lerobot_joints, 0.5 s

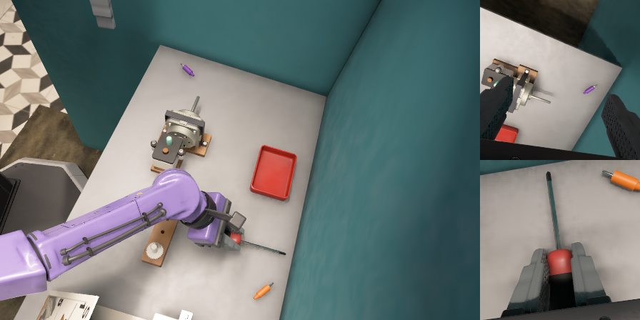R joints 89 28 70 71 43 60 54, 716 -191 23, 59 -10 -80, -16 -99 0, 26. L joints 170 9 25 103 12 -85 52, 442 134 306, 0 0 -100, 0 100 0, 94. Torso joints 749. Camera 640 -404 788, 9 46 -88, 99 6 13
{"right_j1.pos": 89.1, "right_j2.pos": 28.3, "right_j3.pos": 69.8, "right_j4.pos": 71.1, "right_j5.pos": 43.1, "right_j6.pos": 60.1, "right_j7.pos": 53.7, "right_grip.pos": 28, "left_j1.pos": 169.5, "left_j2.pos": 8.9, "left_j3.pos": 24.8, "left_j4.pos": 102.8, "left_j5.pos": 11.6, "left_j6.pos": -85.0, "left_j7.pos": 52.2, "left_grip.pos": 100, "t1.pos": 748.7}

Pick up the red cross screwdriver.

{"right_j1.pos": 97.3, "right_j2.pos": 30.7, "right_j3.pos": 71.7, "right_j4.pos": 75.1, "right_j5.pos": 49.4, "right_j6.pos": 68.3, "right_j7.pos": 47.3, "right_grip.pos": 0, "left_j1.pos": 163.3, "left_j2.pos": 12.3, "left_j3.pos": 35.6, "left_j4.pos": 100.6, "left_j5.pos": -2.6, "left_j6.pos": -78.4, "left_j7.pos": 51.2, "left_grip.pos": 59, "t1.pos": 748.1}
